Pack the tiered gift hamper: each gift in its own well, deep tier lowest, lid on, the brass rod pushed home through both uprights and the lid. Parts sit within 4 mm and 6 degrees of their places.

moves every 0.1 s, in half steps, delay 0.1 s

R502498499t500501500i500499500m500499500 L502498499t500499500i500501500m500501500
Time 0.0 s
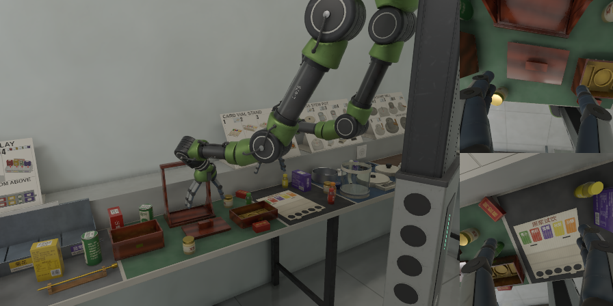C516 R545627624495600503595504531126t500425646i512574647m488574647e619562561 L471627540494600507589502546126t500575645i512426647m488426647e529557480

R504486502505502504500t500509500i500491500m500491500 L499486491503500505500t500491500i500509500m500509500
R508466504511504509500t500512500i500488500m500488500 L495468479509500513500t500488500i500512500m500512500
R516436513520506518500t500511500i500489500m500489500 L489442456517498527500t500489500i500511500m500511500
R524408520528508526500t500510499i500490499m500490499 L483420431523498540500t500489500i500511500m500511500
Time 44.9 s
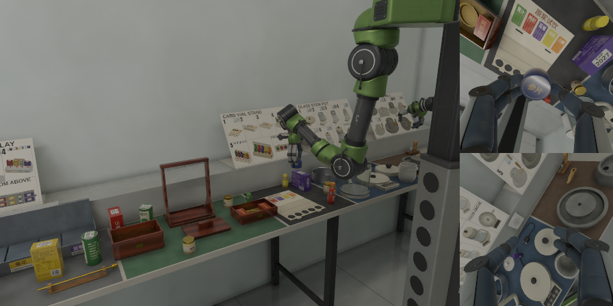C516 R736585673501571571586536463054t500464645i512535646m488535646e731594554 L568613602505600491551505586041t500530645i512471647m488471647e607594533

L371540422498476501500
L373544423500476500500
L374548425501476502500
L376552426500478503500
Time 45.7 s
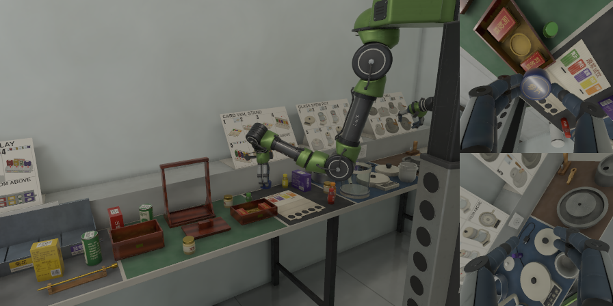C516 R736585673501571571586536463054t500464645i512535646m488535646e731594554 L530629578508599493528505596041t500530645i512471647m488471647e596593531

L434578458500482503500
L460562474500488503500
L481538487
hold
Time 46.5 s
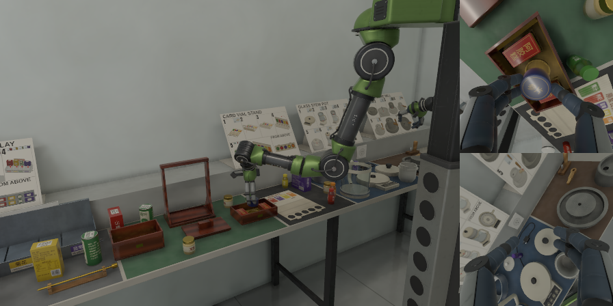C516 R736585673501571571586535463054t500464645i512535646m488535646e731594554 L519642571507599493518505598041t500530645i512471647m488471647e593592530

hold
hold
hold
L503498500
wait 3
L502516496
L504534495502498499500
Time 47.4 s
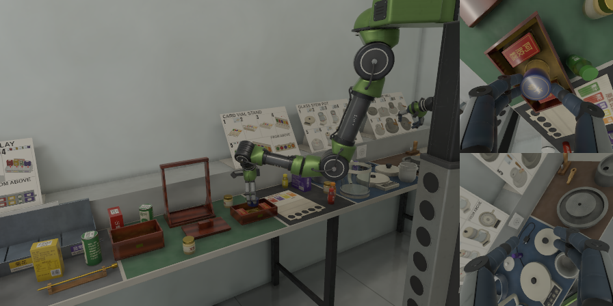C516 R736585673501571571586535463054t500464645i512535646m488535646e731594554 L519642572507599493518505598041t500530645i512471647m488471647e593592530

L504548495
L504550495
L503542498
L503532498
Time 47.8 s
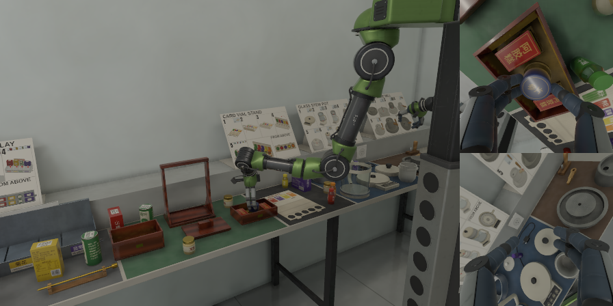C516 R736585673501571571586535463054t500464645i512535646m488535646e731594554 L520650571508599494517505598041t500530645i512471647m488471647e594592529

L502524499
L502520499
L502514499
hold
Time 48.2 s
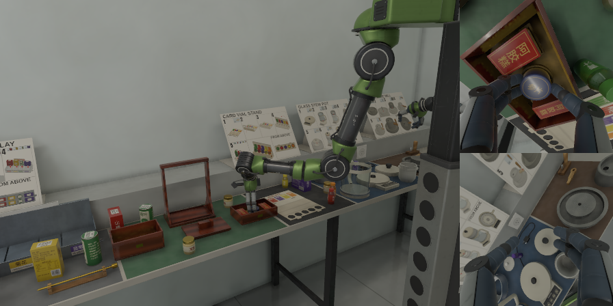C516 R736585673501571571586535463054t500464645i512535646m488535646e731594554 L520653571508599494517505598041t500530645i512471647m488471647e594592529

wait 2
Lt500488497i500510498m500510498
Lt500496499i500504499m500503499
Lt500501500i500499500m500499500
Lt500502500i500498500m500498500
Lt500503500i500497500m500497500
Lt500503500i500497500m500497500
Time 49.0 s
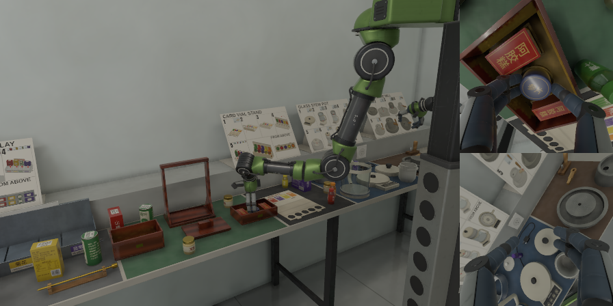C516 R736585673501571571586535463054t500464645i512535646m488535646e731594554 L520654571508599494517505598046t500532645i512469647m488469647e594592529

hold
Lt500501500
L500496497m500497500
L500486497
L500472497
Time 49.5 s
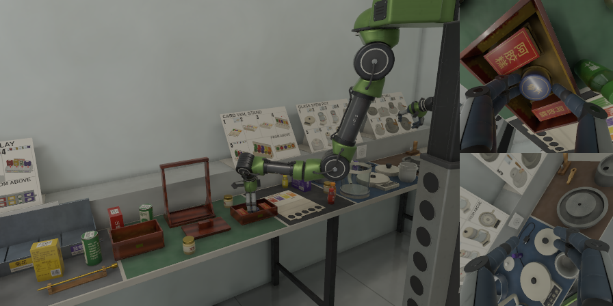C516 R736585673501571571586535463054t500464645i512535646m488535646e731594554 L520653571508599494517505598050t500534645i512467647m488467647e594592529

L502450499
L506432501
L524418510m500501500
L549412521
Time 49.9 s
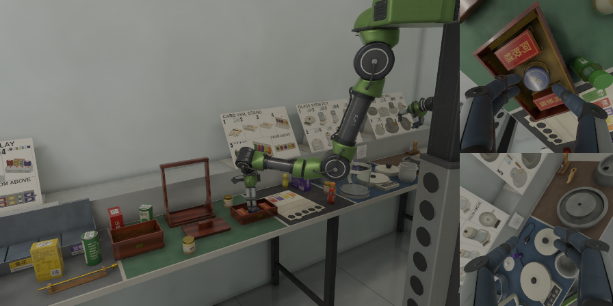C516 R736585673501571571586535463054t500464645i512535646m488535646e731594554 L520644572508600494517505598051t500534645i512467647m488466647e595592529

L579418535
L601426546500504500500t500501500
L619438553502522506500
L628448559505542511500
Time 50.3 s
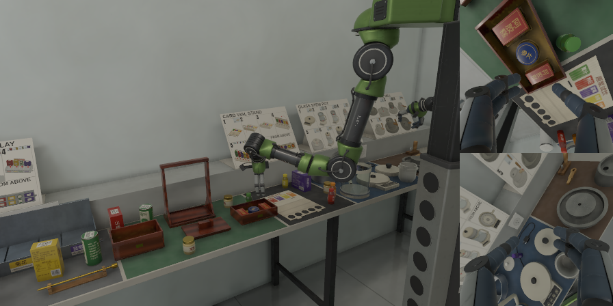C516 R736585673501571571586535463054t500464645i512535646m488535646e731594554 L534632579506600494520505598051t500535645i512467647m488467647e603594528

L633460560509560516500
L636468561513570518500
L636476561515576518500
L636480561517578517500
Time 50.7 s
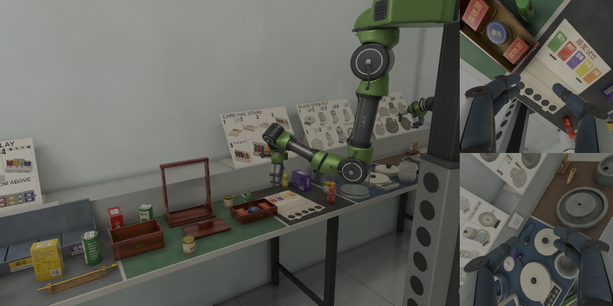C516 R736585673501571571586535463054t500464645i512535646m488535646e731594554 L554627589495600498552504585051t500535645i512467647m488467647e614595525

L636486561519578516500
L636490561521578512500
L635496564522578511500
L635502564523580508500
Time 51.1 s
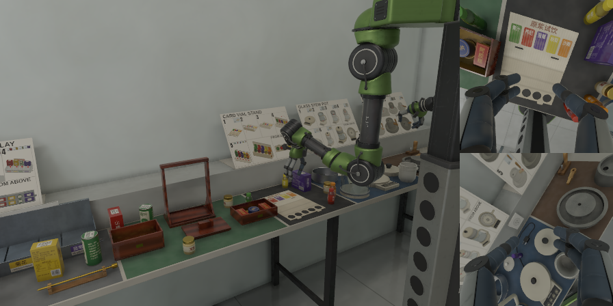C516 R736585673501571571586535463054t500464645i512535646m488535646e731594554 L575625600488599512582503557051t500535645i512467647m488467647e619595520

L634508565526580506500
L633512563527580503500
L631520564527578500500
L628528564526578499500
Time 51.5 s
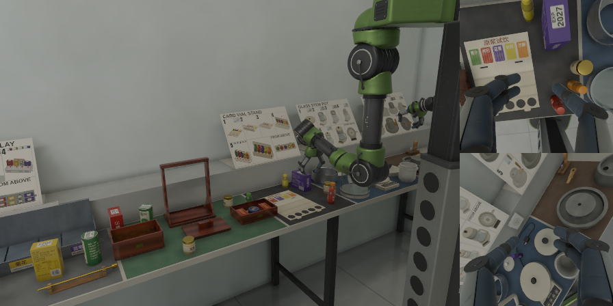C516 R737585673501571571586535463054t500464645i512535646m488535646e731594554 L596626611493595529598502518051t500535645i512467647m488467647e620595517

L624542564527578496500
L613554562524576493500
L589562553521568492500
L562564539519556492500
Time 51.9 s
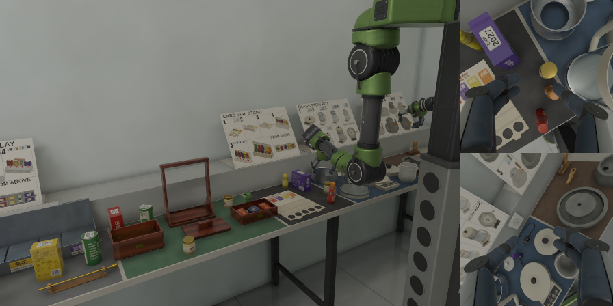C516 R737585673501571571586535463054t500464645i512535646m488535646e731594554 L614634622508591541598501478051t500535645i512467647m488467647e618596522

L536548523513538494500
hold
hold
hold
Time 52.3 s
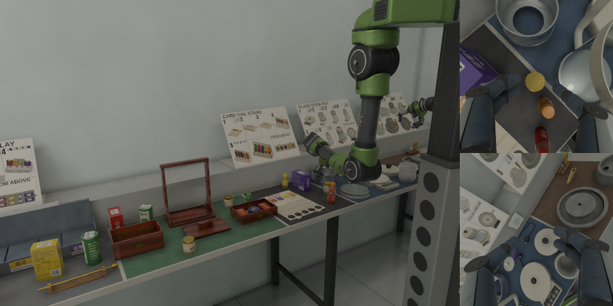C516 R736585673501571571586535463054t500464645i512535646m488535646e731594554 L618640625517588543593500463051t500535645i512467647m488467647e617595525

hold
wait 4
R500498497 L498500497
hold
hold
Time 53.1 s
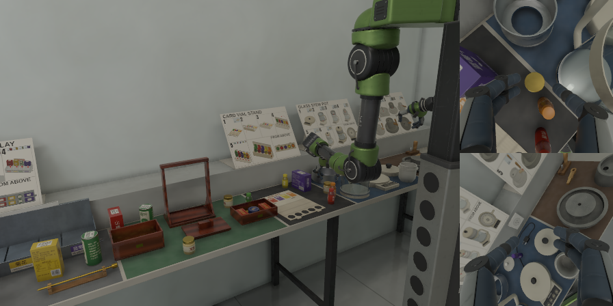C516 R737585673501571571586536463054t500464645i512535646m488535646e731594554 L618640625518588543593500462051t500535645i512467647m488467647e617595525

hold
L501514502
L502528506
L503540508
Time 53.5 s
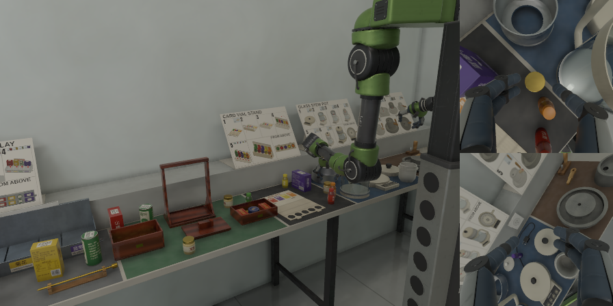C516 R737585673501571571586536463054t500464645i512535646m488535646e731594554 L618642625518588543593500462051t500535645i512467647m488467647e617595525

L503546508
L502542506
L503536505
L502522503
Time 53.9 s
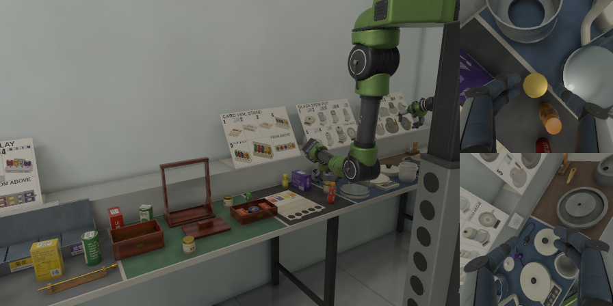C516 R737585673501571571586535463054t500464645i512535646m488535646e731594554 L619649627518588543593500462051t500535645i512467647m488467647e616595526

hold
hold
hold
hold
R495498486502496486500t500508500i500492500m500492500 Lt500495500i500505500m500505500
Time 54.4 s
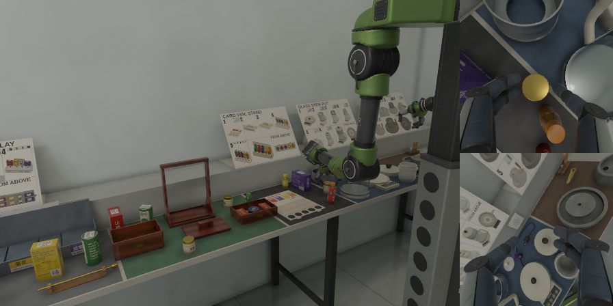C516 R737585673501571571586536463054t500464645i512535646m488535646e731594554 L619650627518588543593500462051t500535645i512467647m488467647e616595527

R490498475506494471500t500512500i500488500m500488500
R483506458509488450500t500512500i500488500m500488500 Li500505500m500505500
R477514443510482434500t500511500i500488500m500488500 Lt500496500i500505500m500505500
R473522434509476423500t500504499i500497499m500497499 Lt500496500i500505500m500505500
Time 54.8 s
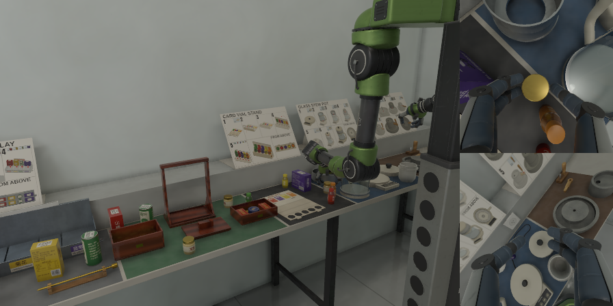C516 R735586668512566574593517469029t500476645i512523647m488523647e729595548 L619650627518588543593500462041t500530645i512472647m488471647e616595527

R473526431506472418500t500502500i500498500m500498500 Lt500496500i500505500m500501500
R475528430504470416500t500503499i500498499m500498499 Lt500501500i500505500m500499500
R476530431500466417500t500509497i500493498m500493498 Lt500498499i500502499m500503499
R476532431498464418500t500501500i500499500m500499500 Lt500491498i500506498m500509498
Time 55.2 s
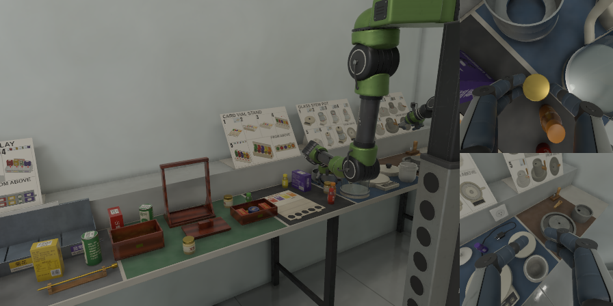C516 R731590658527553580595475484020t500481644i512519646m488519646e727595533 L619650627518588543593500462038t500529645i512475647m488472647e616595527

R476532431495462420500t500505499i500496500m500496500 L500496497t500487497i500508498m500511498
R476532431493460421500t500497502i500501501m500501501 L500482497t500490498i500506498m500508498
R477532433491458421500t500502500i500498500m500498500 L498462497503498500500t500490497i500508498m500509498
R480532433489456422500t500497501i500502501m500502501 L489434495510492500500
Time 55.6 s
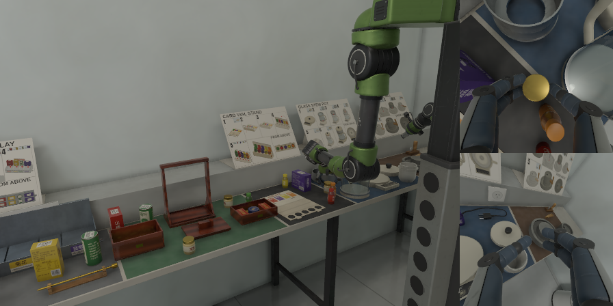C516 R728595647531542586577436504017t500483645i512517646m488517646e728594520 L619648627518588543593500463035t500527645i512476646m488474647e616595526

R481532435487454423500t500498501i500501501m500501501 L479412491517486503500t500490497
R481534435487452426500 L456402482522480504500t500488497i500510497m500511497
R481532435485452427500 L431402475527476503500t500487496i500511496m500512496
R479532436484450428500 L406416468527472503500t500486495i500512496m500513496
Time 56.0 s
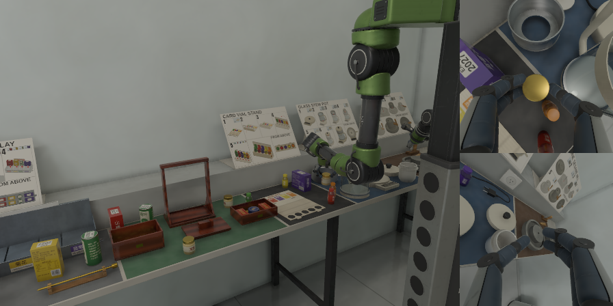C516 R725600637524535591541412523020t500481645i512518647m488518647e731591509 L613634625512584554596505471034t500526645i512476646m488474647e618595520

R481530438482450429500 L391430464530472504500t500486496i500512497
R482530439482448429500 L382446461530472504500
R483530441482448429500 L376458460528472505500
R485530440480448431500 L374470460528472505500
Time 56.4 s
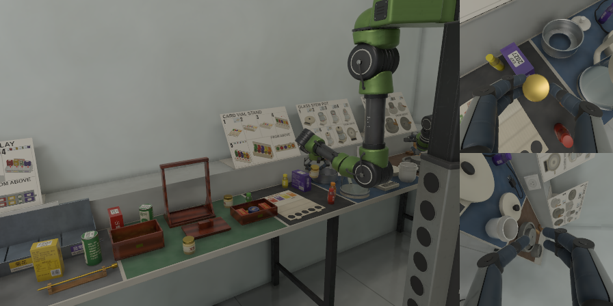C516 R722605628511536593496407536020t500481646i512518647m488518647e737588501 L595624620501574567599510487034t500526644i512476646m488474646e623595513

R483530441479446432500 L376480460528472505500
R483528441479446432500 L394488465523476505500
R484528443479444432500 L417494473518482505500
R484528446480444433500 L447496484512488504500
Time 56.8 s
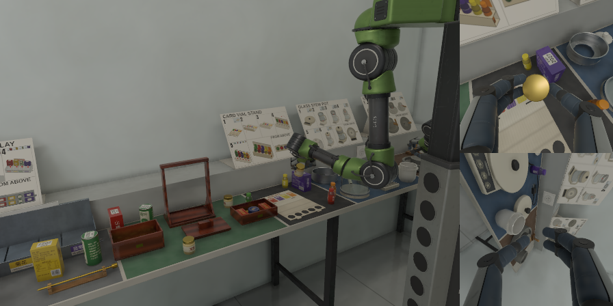C516 R719610619499543590452421537020t500481646i512518647m488518647e745584496 L577622614490565576599513502034t500526644i512476646m488474646e627595513

R484528446480444433500
R485528447480444433500
R485526447481442435500
R484526450481442435500
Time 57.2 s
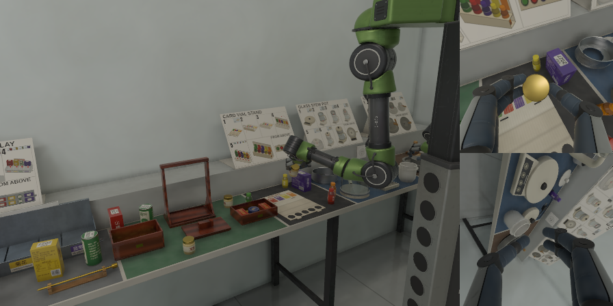C516 R716615610489554583418448523020t500481646i512518647m488518647e754581495 L574621613488562577599514505034t500526644i512476646m488474646e628595513

R484526450482442437500
R484526453484442436500
R485524454486442439500
R488520462489450446500
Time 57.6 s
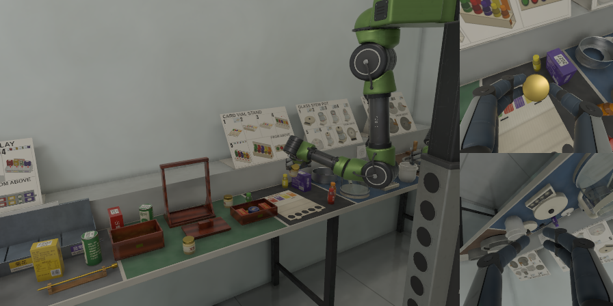C516 R714619602485566574402482497020t500481646i512518647m488518647e765578499 L574621613487562577599514505034t500526644i512476646m488474646e628595513

R491514470493460459500
R495510482496476473500
hold
hold
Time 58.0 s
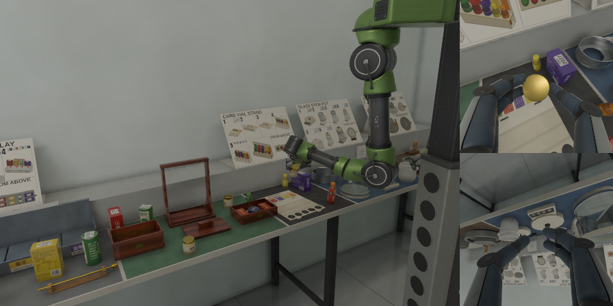C516 R713621599485570569402499480020t500481646i512518647m488518647e771577503 L574621613487562577599514505034t500526644i512476646m488474646e628595513

R499500498499498498500
hold
hold
hold
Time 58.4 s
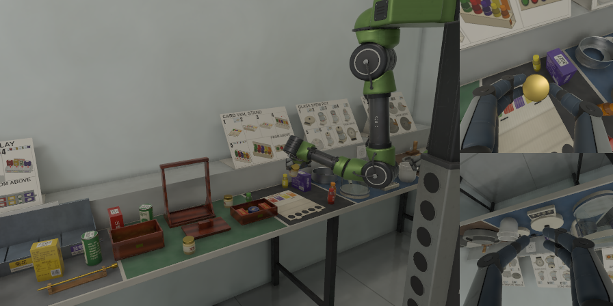C516 R713622598485571569402500479020t500481646i512518647m488518647e771577503 L574621613487562577599514505034t500526644i512476646m488474646e628595513

B500501500
B499505502
B496512504
B493521508
R494496495 B490529511
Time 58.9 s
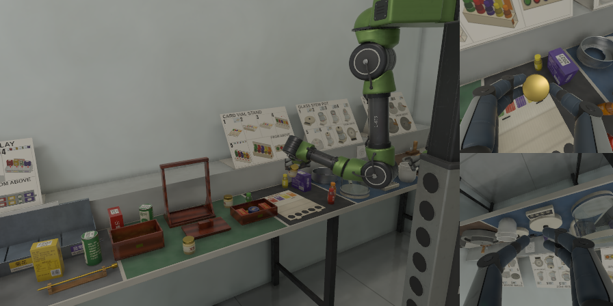C516 R710622598484571569402500478020t500481646i512518647m488518647e767577502 L571621611487563577599514506034t500526644i512476646m488474646e623595510

B488537514
B486545516
L498500497 B484551519
B482556521
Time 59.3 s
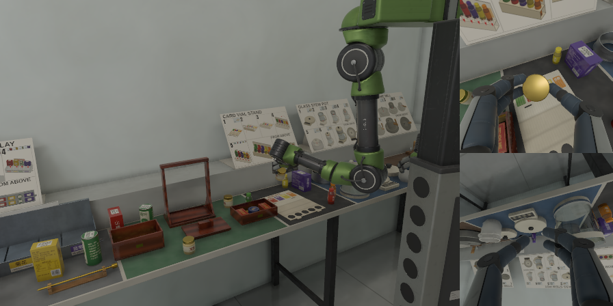C516 R689622591481571568403500474020t500481646i512518647m488518647e750577498 L549621598483563576598514510034t500526644i512476646m488474646e606595499

B480560523
B479563524
B478565525
B478566525
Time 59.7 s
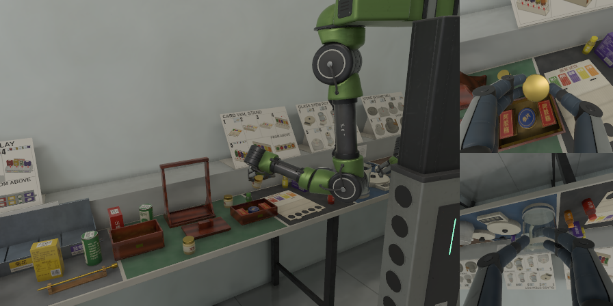C516 R658622578477571567406500467020t500481646i512518647m488518647e725577490 L519622576478563575598514517034t500526644i512476646m488474646e581595480

B478566525
B479565524
B480562523
B481558522
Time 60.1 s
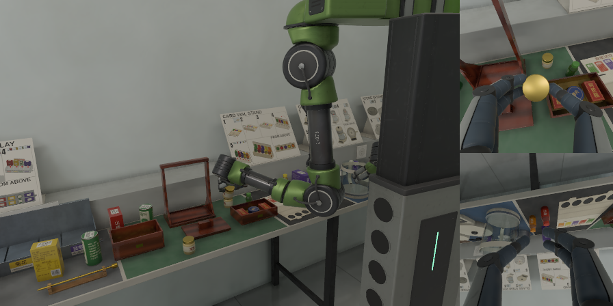C516 R626621563472571565408500460020t500481646i512518647m488518647e700577480 L487622550473562573596514524034t500526644i512476646m488474646e557595460

B482553520
B484547518
B487540515
B490533512
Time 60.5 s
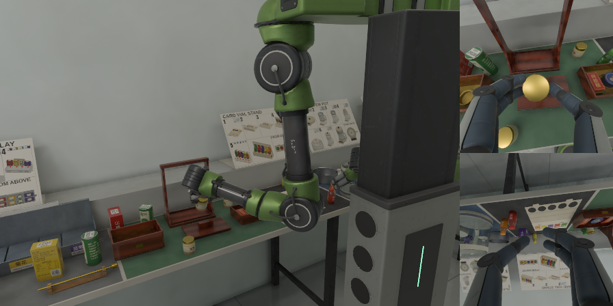C516 R602621549468571563411500455020t500481646i512518647m488518647e682577471 L464622527468562571594513530034t500526644i512476646m488474646e541595443

B492526510
B494517507
B497508503
hold
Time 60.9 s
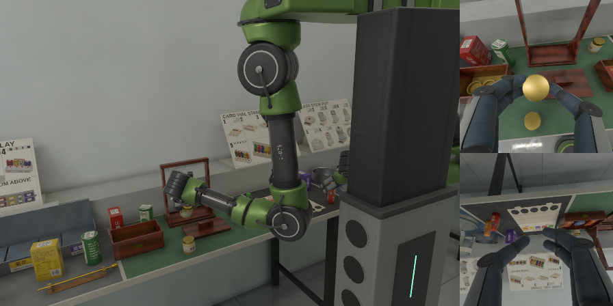C516 R592621542467571562412500453020t500481646i512518647m488518647e675577467 L455622517467562571594513532034t500526644i512476646m488474646e535595436

hold
hold
hold
hold
